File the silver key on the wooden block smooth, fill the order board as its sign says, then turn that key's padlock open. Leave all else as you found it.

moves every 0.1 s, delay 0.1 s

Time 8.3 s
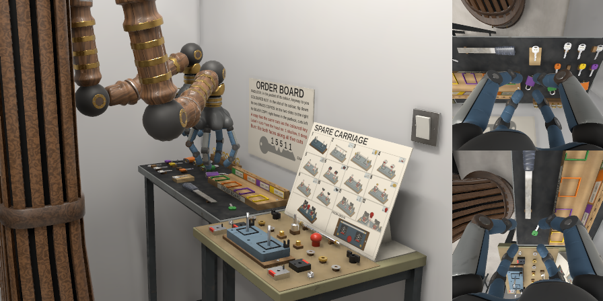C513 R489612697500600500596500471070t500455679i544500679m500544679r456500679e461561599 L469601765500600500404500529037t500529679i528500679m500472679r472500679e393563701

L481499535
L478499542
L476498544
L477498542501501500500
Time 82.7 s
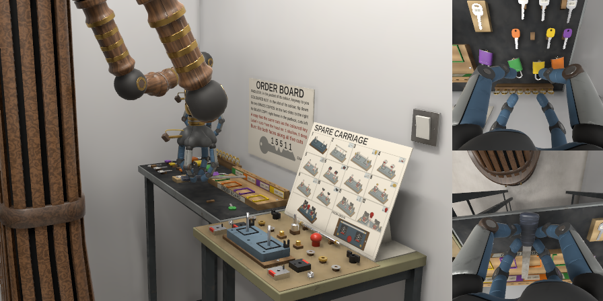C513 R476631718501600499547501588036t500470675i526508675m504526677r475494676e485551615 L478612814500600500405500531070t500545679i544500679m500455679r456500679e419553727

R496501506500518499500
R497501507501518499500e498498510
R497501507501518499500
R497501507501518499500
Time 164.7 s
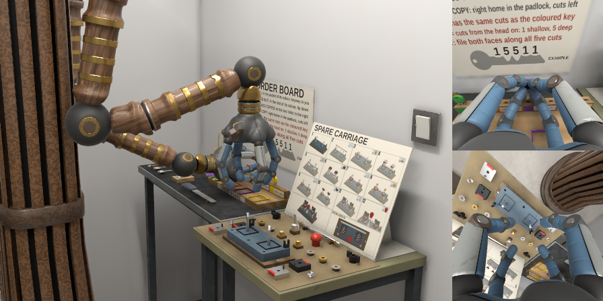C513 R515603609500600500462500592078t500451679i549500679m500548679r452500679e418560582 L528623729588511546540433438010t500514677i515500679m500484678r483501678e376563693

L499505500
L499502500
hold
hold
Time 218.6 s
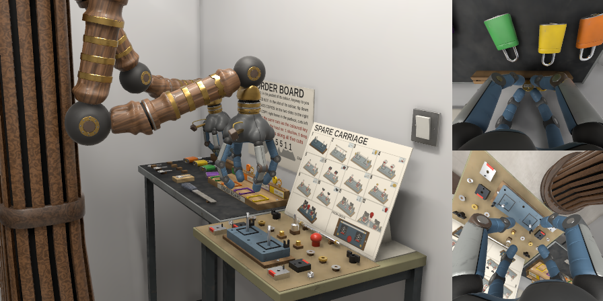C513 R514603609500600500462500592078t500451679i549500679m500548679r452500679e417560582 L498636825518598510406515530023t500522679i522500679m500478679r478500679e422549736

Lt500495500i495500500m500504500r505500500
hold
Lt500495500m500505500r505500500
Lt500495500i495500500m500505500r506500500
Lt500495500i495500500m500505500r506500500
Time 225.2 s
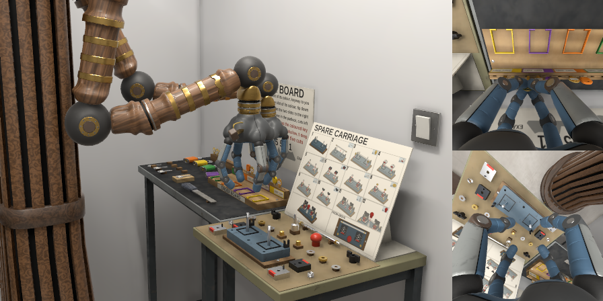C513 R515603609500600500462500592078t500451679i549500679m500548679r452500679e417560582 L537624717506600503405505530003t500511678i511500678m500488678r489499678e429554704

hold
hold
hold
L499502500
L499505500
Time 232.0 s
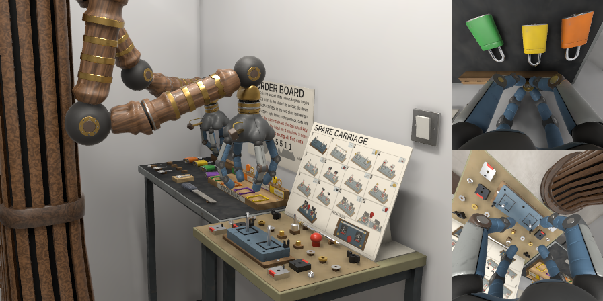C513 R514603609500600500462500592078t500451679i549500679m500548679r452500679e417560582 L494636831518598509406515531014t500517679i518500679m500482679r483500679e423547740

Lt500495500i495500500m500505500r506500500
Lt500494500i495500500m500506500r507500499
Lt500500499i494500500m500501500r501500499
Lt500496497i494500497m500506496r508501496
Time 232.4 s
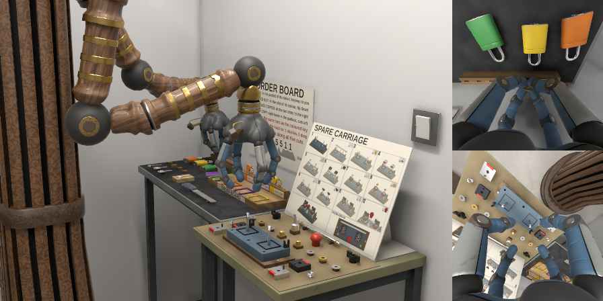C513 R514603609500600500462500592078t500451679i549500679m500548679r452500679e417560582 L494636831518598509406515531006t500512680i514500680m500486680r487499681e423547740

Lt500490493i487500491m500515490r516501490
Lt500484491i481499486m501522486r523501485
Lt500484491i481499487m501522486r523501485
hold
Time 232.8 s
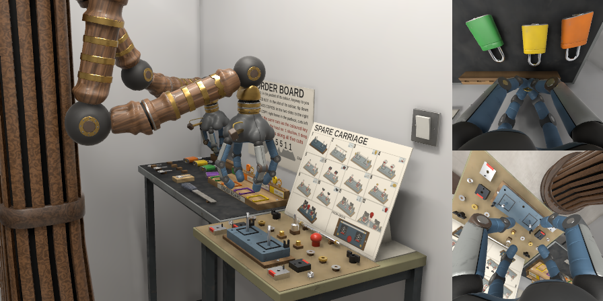C513 R514603609500600500462500592078t500451679i549500679m500548679r452500679e417560582 L494636831518598509406515531003t500511678i511500678m500488678r489499679e423547740

Lt500486492r522502486
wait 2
L500495499
L500491499
L500484498
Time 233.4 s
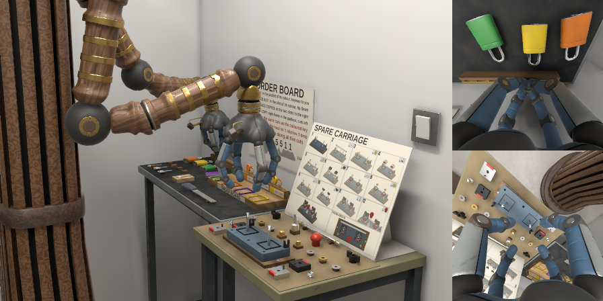C513 R514603609500600500462500592078t500451679i549500679m500548679r452500679e417560582 L494634831518598509406514531002t500511678i511500678m500488678r489499679e423547740

L500478497
L501471493
L503466489t500486491i482498488r522503486
L505464481499500501500
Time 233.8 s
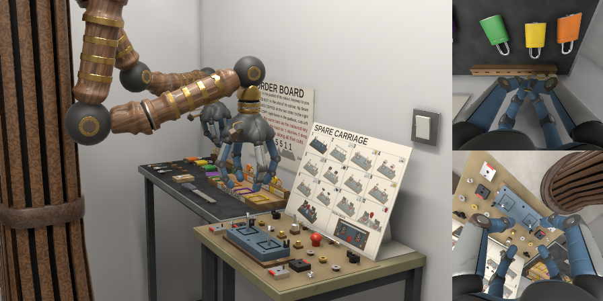C513 R514603609500600500462500592078t500451679i549500679m500548679r452500679e417560582 L495623829519598510406515531002t500510678i511500678m500488678r489499679e422549737

L507464474499500502500
L510472465499500503500
L513482457498500503500
L514492452497500504500
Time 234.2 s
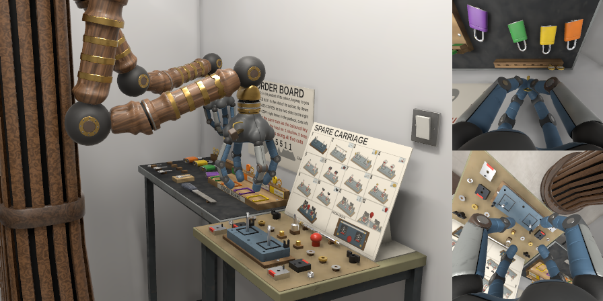C513 R514603609500600500462500592078t500451679i549500679m500548679r452500679e417560582 L499611817516598509406512531002t500510678i511500678m500488678r489499679e421551732

L515497449497500504500r522504486
L515500447498500504500
L515500446498500504500
L515500447497500503500
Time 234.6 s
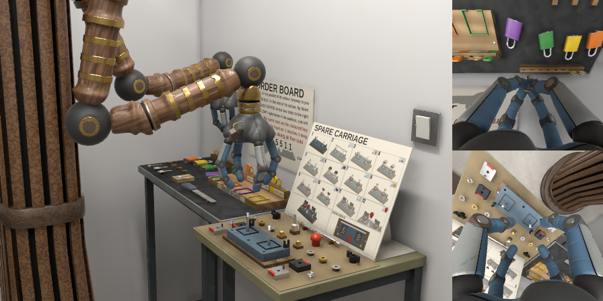C513 R515603609500600500462500592078t500451679i549500679m500548679r452500679e417560582 L505610795510599507405508530002t500510678i511500678m500488678r489499679e420554724

L516500447497501503500
L515501448497501504500
L515503449498500504500
L513506454498500503500i482497488r521505486
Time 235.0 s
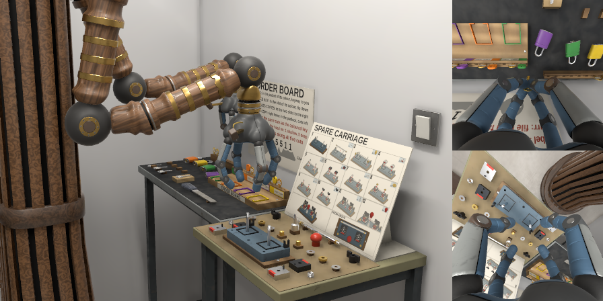C513 R515603609500600500462500592078t500451679i549500679m500548679r452500679e417560582 L513611770504600503405503530002t500510678i511500678m500488678r489499679e421556715

L511509461498500502500
L507509472498500501500
L504507482
L502504492499500500500
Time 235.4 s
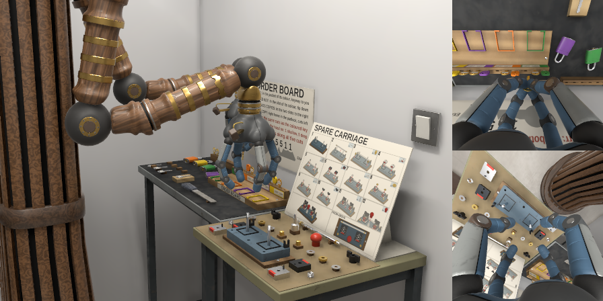C513 R515603609500600500462500592078t500451679i549500679m500548679r452500679e417560582 L516614757502600502405501530002t500510678i511500678m500488678r489499679e421556713

hold
L499499500
hold
hold
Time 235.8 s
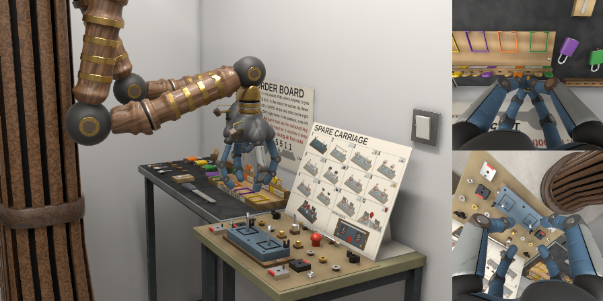C513 R515603609500600500462500592078t500451679i549500679m500548679r452500679e417560582 L517615756502600501405502530002t500510678i511500678m500488678r489499679e421556712

hold
Lt499486491r521506486
hold
L499500501
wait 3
L498507499501500498500
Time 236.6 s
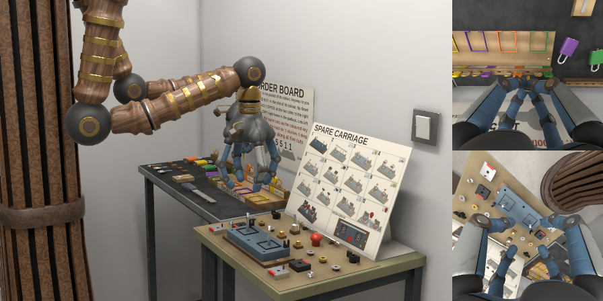C513 R515603609500600500462500592078t500451679i549500679m500548679r452500679e417560582 L517615757502600501405502530002t500511678i511500677m500489678r489499679e421556712

L497515499502500496500
L497518499502500495500
L498516500502500496500t499486491i483496488r521507486
L498511500
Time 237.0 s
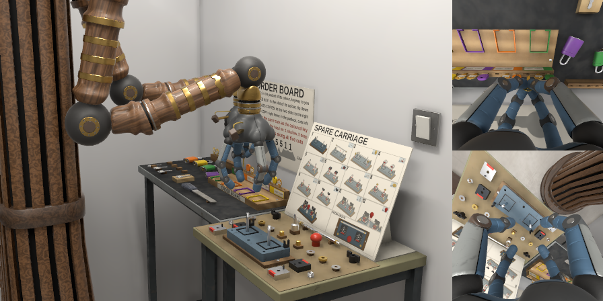C513 R515603609500600500462500592078t500451679i549500679m500548679r452500679e417560582 L517622757507600503405506530002t500511678i511500677m500489678r489499679e417558710

L498507499
hold
hold
L499499500
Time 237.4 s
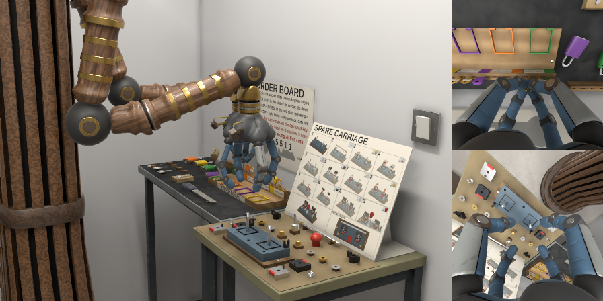C513 R515603609500600500462500592078t500451679i549500679m500548679r452500679e417560582 L517624757508600504405506530002t500511678i511500677m500489678r489499679e416558710

hold
hold
L499502500
L499505500
L499509499
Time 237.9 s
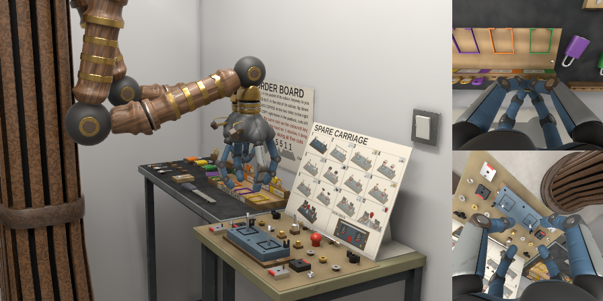C513 R515603609500600500462500592078t500451679i549500679m500548679r452500679e417560582 L516626757508600504405506530002t500511678i511500677m499489678r489499679e416558710

L499511499
L499510500
L499506500t499489493i487497492m502516490r516504490
L499502500t500496498i496499498m501506497r506502497
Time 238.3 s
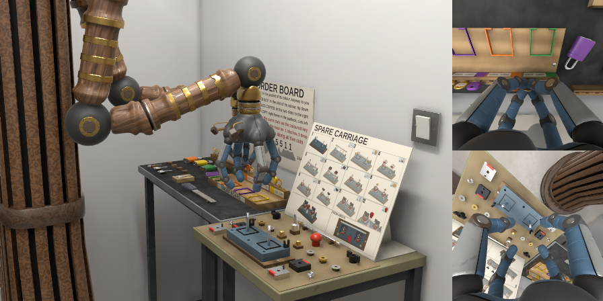C513 R515603609500600500462500592078t500451679i549500679m500548679r452500679e417560582 L517630757508600504405506530002t500511678i511500677m499489678r489499679e416558710

Lt500501500i501500500m500499500r499500500
Lt500501500i501500500m500499500r499500500
Lt500502499i502500499m500498499r498500499
Lt500502499i502500499m500498499r499500499
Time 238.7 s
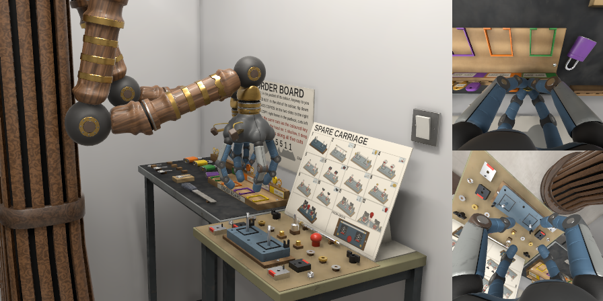C513 R515603609500600500462500592078t500451679i549500679m500548679r452500679e417560582 L517630757508600504405506530006t500513679i513500678m499486679r486499679e416558710

Lt500506500i506500500m500495500r494501500
Lt500507501i507499501m501494501r493501500
Lt500505501i505500502r494501500
Li502500501m501498500r498501500
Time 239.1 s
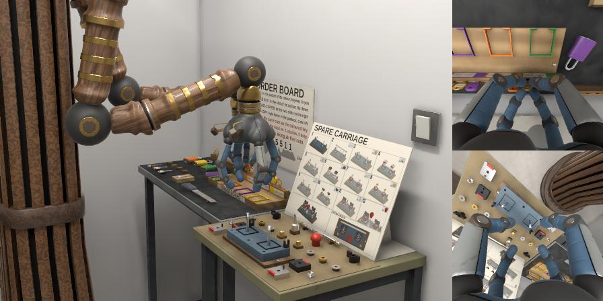C513 R515603609500600500462500592078t500451679i549500679m500548679r452500679e417560582 L517630757508600504405506530019t500520679i520500678m500481679r481500678e416558710

Li500500501
hold
hold
L499495499
L498491500
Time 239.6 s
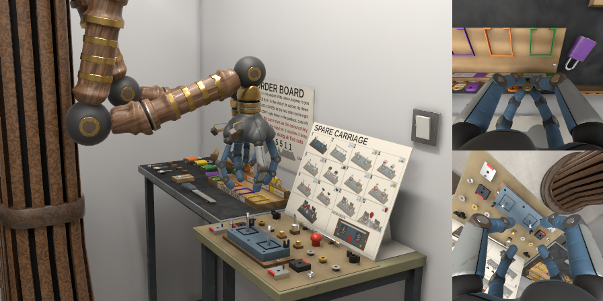C513 R515603609500600500462500592078t500451679i549500679m500548679r452500679e417560582 L516630757508600504405506530020t500520679i520500679m500481678r480500679e416558710

L497487505
L495484513501500499500t500502500i502500500m500498500r498500500
L492486524
L488491535500500499500
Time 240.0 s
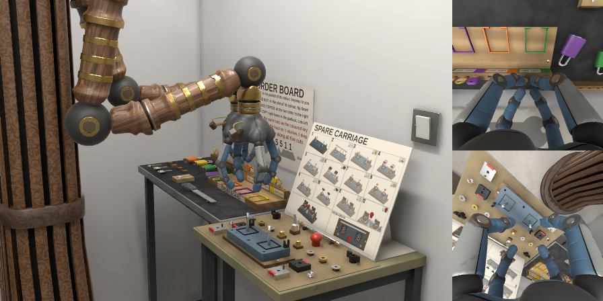C513 R515603609500600500462500592078t500451679i549500679m500548679r452500679e417560582 L515624762509599505405507530022t500521679i521500679m500480678r479500679e416558711

L485495543501500498500
L483498548501500498500
L483499549501500498500
L484499550
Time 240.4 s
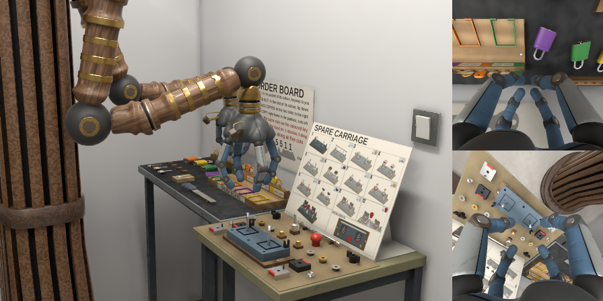C513 R515603609500600500462500592078t500451679i549500679m500548679r452500679e417560582 L508623783512599505405510530023t500522679i522500679m500479678r478500679e416557717

L483499549502500498500
L483499549
L483499548502500498500
L484500548502500498500
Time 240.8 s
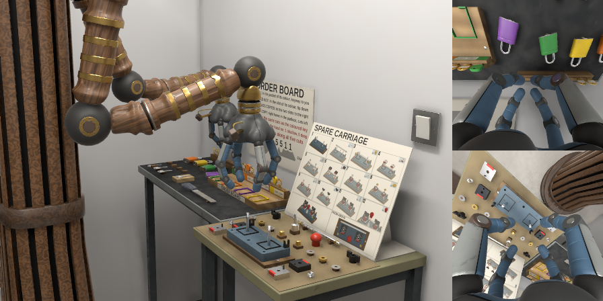C513 R515603609500600500462500592078t500451679i549500679m500548679r452500679e417560582 L501623805514599507406512531023t500522679i522500679m500479678r478500679e419554725

L484502548502499498500
L484504548502499498500
L484506546502500498500
L485507543
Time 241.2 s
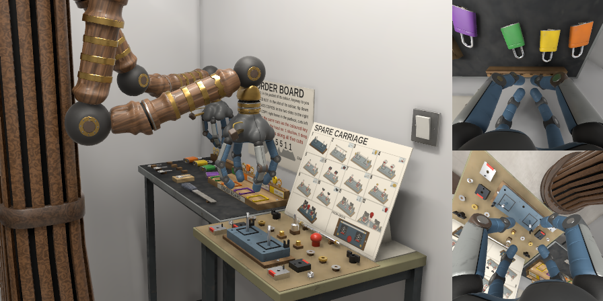C513 R514603609500600500462500592078t500451679i549500679m500548679r452500679e417560582 L495625826517598508406514531023t500522679i522500679m500479678r478500679e421549736

L488511534502500499500
L492514523
L495516511
L497515503
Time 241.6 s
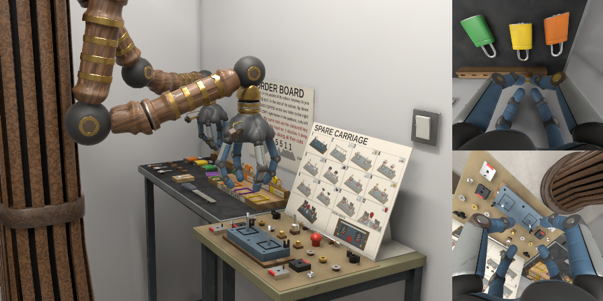C513 R514603610500600500462500592078t500451679i549500679m500548679r452500679e417560582 L491632838518598509406515531023t500522679i522500679m500479678r478500679e423544744

L499511499
L500507498
L500503498
hold
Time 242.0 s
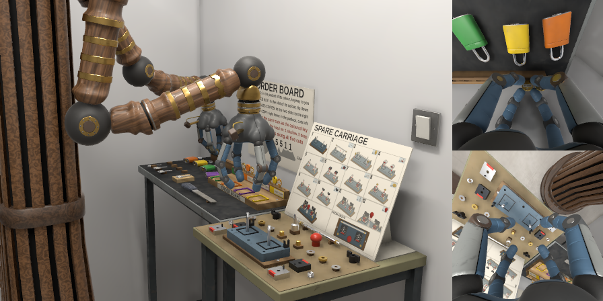C513 R514603609500600500462500592078t500451679i549500679m500548679r452500679e417560582 L491636838518598509406514531023t500522679i522500679m500479678r478500679e423544745

hold
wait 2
L500498498
L500498497
hold
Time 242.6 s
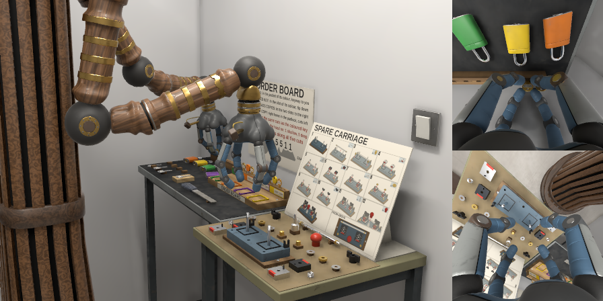C513 R514603609500600500462500592078t500451679i549500679m500548679r452500679e417560582 L491636838518598510406514531023t500522679i522500679m500479678r478500679e423544745

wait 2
Lt500495500i495500500m500504500r505500500
hold
Lt500495500i495500500
Lt500495500i494500500m500504500r505500500
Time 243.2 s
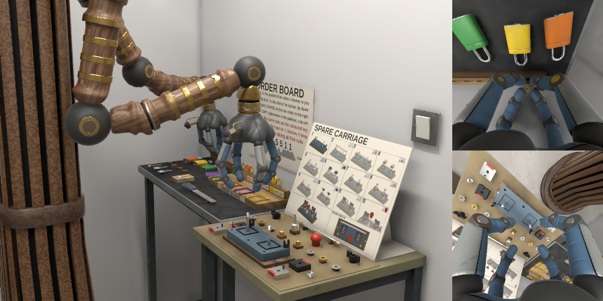C513 R514603609500600500462500592078t500451679i549500679m500548679r452500679e417560582 L491636838518598510406514531016t500518679i518500679m500482679r482500679e423544745

Lt500495500i494500500m500504500r505500500
Lt500495500i494500500m500504501r505500500
Lt500495499i494500499m500505500
Lt500497498i494500497m500504497r505500497
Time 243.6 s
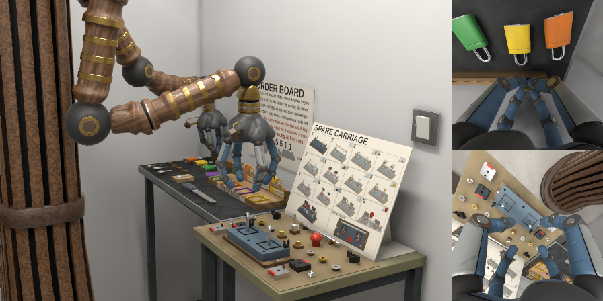C513 R514603609500600500462500592078t500451679i549500679m500548679r452500679e417560582 L491636838518598510406514531009t500513680i513500680m500485680r486500680e423544745

L500499499t500492495i487500492m500512492r514501492
Lt500487491i479500486m501519487r521501486
Lt500486491i479499485m501520487r521501486
Li480499486r520502487
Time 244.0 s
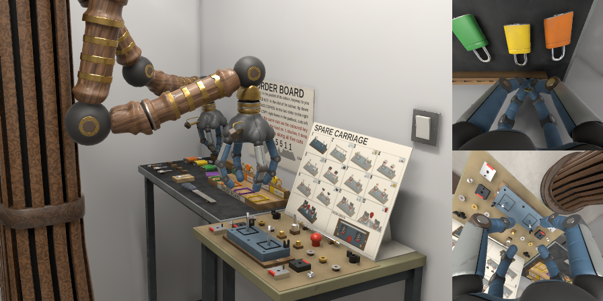C513 R514603609500600500462500592078t500451679i549500679m500548679r452500679e417560582 L491636838518598510406514531004t500511678i510501678m499488677r488499678e423544745

hold
Li480499487m502518489
hold
L500496499
L500493499
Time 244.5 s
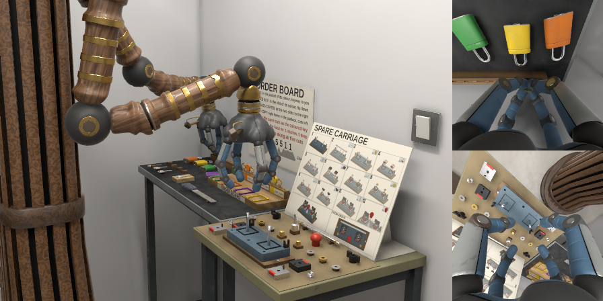C513 R514603609500600500462500592078t500451679i549500679m500548679r452500679e417560582 L491635838518598510406514531003t500511678i510500678m499488677r489499678e423544745

L500489498
L500483498
L501476495r519504487
L503470490
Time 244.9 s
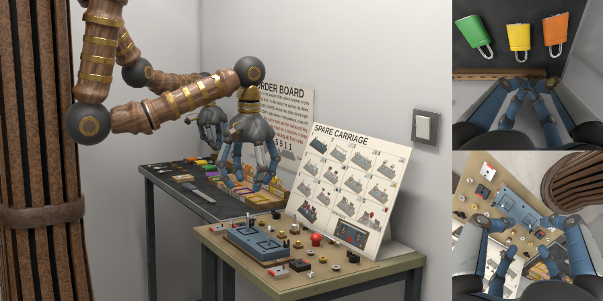C513 R514603609500600500462500592078t500451679i549500679m500548679r452500679e417560582 L491629837518598510406514531003t500511678i510500678m499488677r489499678e423545743

L505465484
L508461479e503505487
L510460473499500501500
L512464468m503517489r519504488
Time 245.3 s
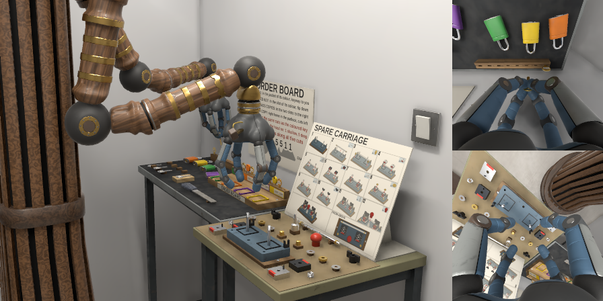C513 R514603609500600500462500592078t500451679i549500679m500548679r452500679e417560582 L495613829518598510406514531003t500511678i510500678m499488677r489499677e422549736

L514472463498500502500
L516482458
L518490455498500502500
L518496452498500502500
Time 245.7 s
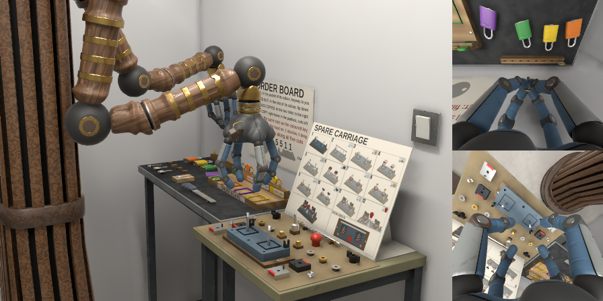C513 R514603609500600500462500592078t500451679i549500679m500548679r452500679e417560582 L502604811516598509406512530003t500511678i510501678m499488677r489499677e422552729

L519498450499500502500
L519500449499500502500
L520500450498500502500i480498487m504517489r518505488
L519500450498500502500
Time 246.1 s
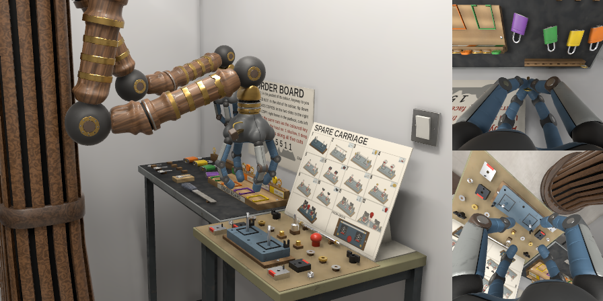C513 R515603609500600500462500592078t500451679i549500679m500548679r452500679e417560582 L510604790513599508405510530003t500511678i510500678m499488677r489499677e421554721

L519499450
L519499451499501501500
L519499451498501502500
L519500450498500502500
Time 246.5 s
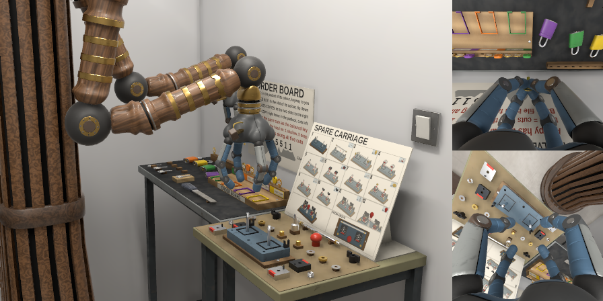C513 R515603609500600500462500592078t500451679i549500679m500548679r452500679e417560582 L519604768510599506405508530003t500511678i510500678m500488677r489499677e422555715

L519500451498500502500r518506489
L519499451
L519499452499500501500
L519499451499500502500
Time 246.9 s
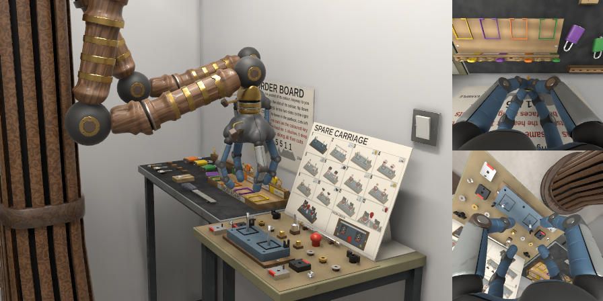C513 R515603609500600500462500592078t500451679i549500679m500548679r452500679e417560582 L528604747508600505405506530003t500511678i510501678m499488677r489500678e426555710

L519499451m505516490
L519499451498500501500
L518500452498500501500
L518500452498500501500
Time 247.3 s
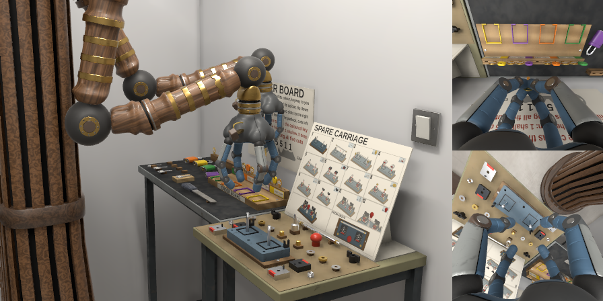C513 R515603609500600500462500592078t500451679i549500679m500548679r452500679e417560582 L536604725505600503405504530003t500511678i510501678m500488677r489500677e432553706

L518504453498501501500r518507489
L517510455499501501500
L516516459499500501500
L513520464499500501500
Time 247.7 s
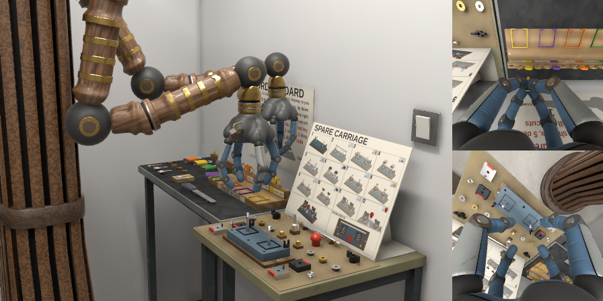C513 R515603609500600500462500592078t500451679i549500679m500548679r452500679e417560582 L544609705502600502405501530003t500511678i510501678m500488677r489500678e439549701

L510518473
L506513482499500500500
L503507490
hold
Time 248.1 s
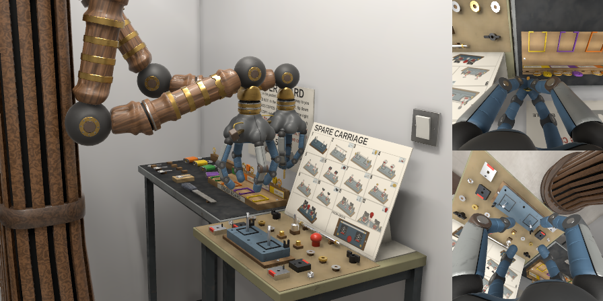C513 R515603609500600500462500592078t500451679i549500679m500548679r452500679e417560582 L548615696501600502405500530003t500511678i510501678m500488677r489500678e443547699

hold
Lt499486491m506516490r518508488
hold
hold
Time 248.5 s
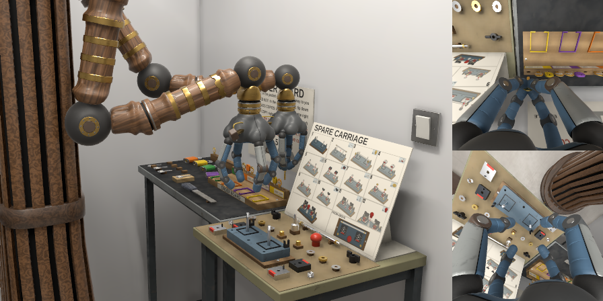C513 R515603609500600500462500592078t500451679i549500679m500548679r452500679e417560582 L548615696501600501405501530003t500511678i510501678m500489677r489500677e443547699

hold
hold
L498500502
L497500502
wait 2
